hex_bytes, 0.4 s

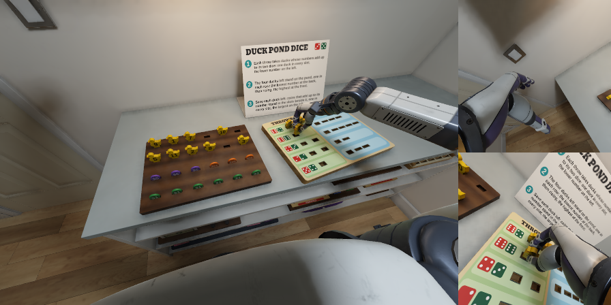R 283 416 466, 0 100 0, -36 0 93, 8, tips 16 34 125, 24 56 126, 6 57 126, -10 43 56, -22 42 51. L -509 67 367, 0 100 0, 25 0 -97, 96, tips 15 12 123, 21 -106 124, 4 -106 125, -13 -107 122, -28 -104 102. Base. Head -15 51. Camera 1285, 0 78 63, 100 0 0

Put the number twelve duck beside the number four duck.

80080285380080181CFFF800800800800800800800800800800800800800800800800800800800800800000800800800800800800800800800800800800800800800800800800800800
